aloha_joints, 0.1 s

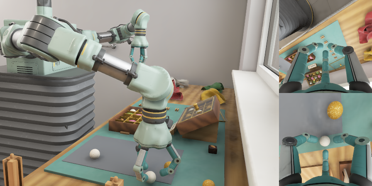R joints 99 44 -124 66 -95 80 -138, 580 -406 31, 0 0 -100, 67 -75 0, 45, tips 0 -30 133, 26 15 133, -27 15 133. L joints 102 70 -78 124 157 -135 12, 363 346 230, 1 0 -100, 8 100 0, 15, tips 0 15 147, 14 -8 147, -13 -8 147. Torso joints 318. Base. Camera 676 -999 384, -22 95 -22, 97 23 4
[1.775, 1.225, -1.355, 2.162, 2.741, -2.362, 0.217, 0.11, 0.000, 0.015, 0.147, 0.014, -0.008, 0.147, -0.013, -0.008, 0.147, 1.723, 0.772, -2.165, 1.159, -1.650, 1.388, -2.402, 0.31, 0.000, -0.030, 0.133, 0.026, 0.015, 0.133, -0.027, 0.015, 0.133, 0.318, 0.000, 0.000, 0.000]

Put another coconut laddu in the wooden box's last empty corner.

[1.775, 1.225, -1.355, 2.162, 2.741, -2.362, 0.217, 0.11, 0.000, 0.016, 0.147, 0.013, -0.007, 0.147, -0.013, -0.007, 0.147, 1.710, 0.770, -2.161, 1.154, -1.650, 1.377, -2.398, 0.32, 0.000, -0.030, 0.133, 0.026, 0.015, 0.133, -0.027, 0.016, 0.133, 0.318, 0.000, 0.000, 0.000]
